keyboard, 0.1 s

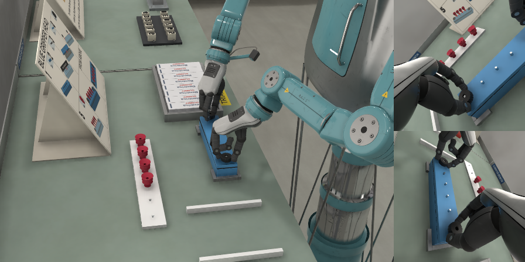R 58 747 1248, 0 100 0, -47 0 -88, 11, tips 15 29 124, 15 64 125, 6 45 62. L 93 748 1059, 0 100 0, 100 0 8, 9, tips 12 -31 126, 24 -65 126, 7 -44 69. Base. Camera 805, 2 54 84, 100 -3 0

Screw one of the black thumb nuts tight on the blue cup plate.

R> x11 L> x9 thumb -5 6 2 index 3 -6 2
